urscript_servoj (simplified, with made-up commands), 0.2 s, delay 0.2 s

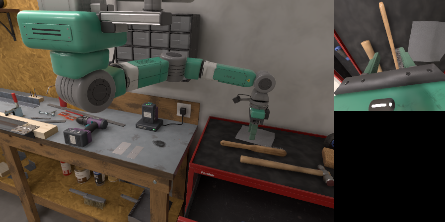R joints -74 92 97 69 -95 -84 2, 471 398 151, 0 -1 -100, -5 100 -1, 55. Torso joints 391. Base. Camera 392 -432 585, -31 86 -41, 94 35 2
servoj([-1.2915, 1.6000, 1.7006, 1.2085, -1.6495, -1.4654, 0.0393])
rq_move(128)
set_torso([0.391])
set_base([0.000, 0.000, 0.0000])

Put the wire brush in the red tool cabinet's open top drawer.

servoj([-1.2820, 1.5604, 1.7120, 1.1869, -1.6160, -1.4336, 0.0445])
